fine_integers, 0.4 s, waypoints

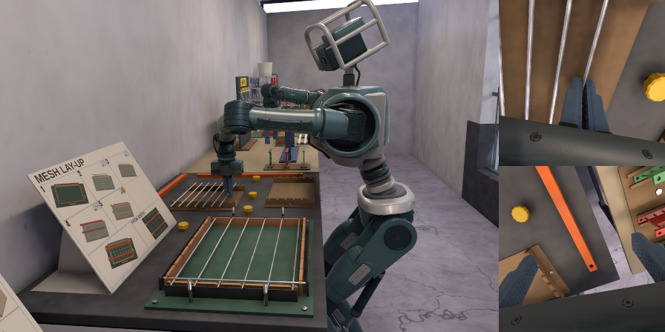R 329 -339 160, -1 -1 -100, -19 -98 1, 110. L 455 23 21, 0 0 -100, -100 1 0, 3. Base. Camera 146 1391 436, 16 -96 -22, -99 -15 -5
32922,-33909,16047,31210,-3035,-79,11000,45461,2275,2072,22147,-22275,17,300,0,0,0

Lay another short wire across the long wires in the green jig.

32919,-33910,16045,31210,-3036,-80,11000,45032,3883,6786,22608,-21815,30,10,-6,-1,0
